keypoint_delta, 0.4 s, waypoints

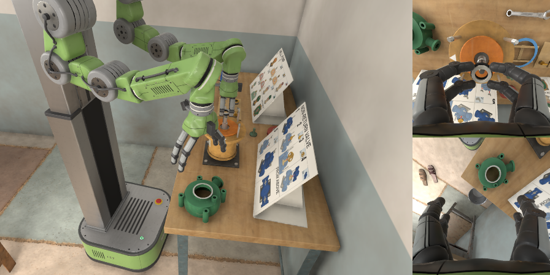R 7 530 590, 0 100 0, 80 0 59, 126, tips 18 -74 147, 18 74 147, -18 74 147, -18 -74 147. L 110 609 933, 0 100 0, 8 0 100, 23, tips 19 20 131, 18 -19 131, -18 -17 130, -18 19 131. Base. Camera 836, 3 62 78, 100 -5 0

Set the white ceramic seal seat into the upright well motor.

R501499500i500500500m500500500r500500500 L499525499501500487503500517t500495498i500510495m500508496r500491496 B500500500
